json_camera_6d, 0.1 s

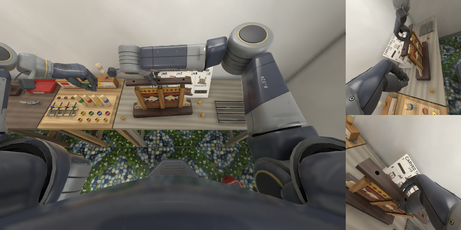R -88 -169 562, 26 41 87, -8 -89 44, 29, tips 15 25 125, 24 69 125, 6 69 125, -10 43 56, -22 42 51. L -358 -119 513, 7 43 90, -83 53 -18, 0, tips 15 -44 124, 24 -52 126, 6 -53 125, -10 -41 61, -21 -41 55. Base. Head 0 62. Camera 707, 0 -47 -88
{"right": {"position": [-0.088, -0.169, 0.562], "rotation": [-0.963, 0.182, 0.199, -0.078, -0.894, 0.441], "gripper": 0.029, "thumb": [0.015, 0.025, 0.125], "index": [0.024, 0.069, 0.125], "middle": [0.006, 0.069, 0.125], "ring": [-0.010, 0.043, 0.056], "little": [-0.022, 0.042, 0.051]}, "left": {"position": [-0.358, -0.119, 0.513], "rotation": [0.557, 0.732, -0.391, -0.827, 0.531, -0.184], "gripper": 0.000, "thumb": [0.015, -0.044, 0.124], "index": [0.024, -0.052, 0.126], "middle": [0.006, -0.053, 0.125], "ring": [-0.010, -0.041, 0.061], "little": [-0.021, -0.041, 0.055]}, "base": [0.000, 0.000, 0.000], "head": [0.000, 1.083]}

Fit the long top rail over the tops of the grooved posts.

{"right": {"position": [-0.089, -0.170, 0.564], "rotation": [-0.963, 0.181, 0.201, -0.078, -0.897, 0.435], "gripper": 0.014, "thumb": [0.015, 0.043, 0.120], "index": [0.023, 0.062, 0.124], "middle": [0.006, 0.059, 0.122], "ring": [-0.010, 0.043, 0.056], "little": [-0.021, 0.041, 0.052]}, "left": {"position": [-0.359, -0.119, 0.513], "rotation": [0.557, 0.733, -0.391, -0.827, 0.531, -0.184], "gripper": 0.000, "thumb": [0.016, -0.048, 0.123], "index": [0.023, -0.049, 0.125], "middle": [0.006, -0.052, 0.124], "ring": [-0.010, -0.041, 0.061], "little": [-0.021, -0.041, 0.055]}, "base": [0.000, 0.000, 0.000], "head": [-0.001, 1.082]}
